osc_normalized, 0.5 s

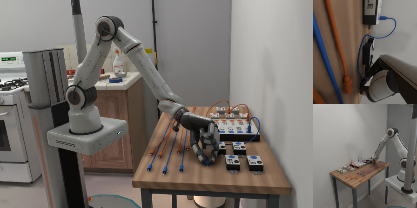R 713 -57 876, 36 -75 -55, 91 40 4, 0, tips 20 55 176, 22 81 179, 10 61 94, -14 58 83, -30 58 76. Base. Camera 1008 -888 1347, -49 83 -28, 87 50 -6

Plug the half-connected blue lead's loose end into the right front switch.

[0.002, 0.003, 0.131, 0.093, -0.032, -0.065, 1.00, 0.000, -0.011, 0.006, -0.001, 0.018, 0.013, 0.001, 0.015, -0.020, 0.002, 0.011, -0.014, -0.004, 0.006, -0.013, 0.000, 0.000, 0.000]
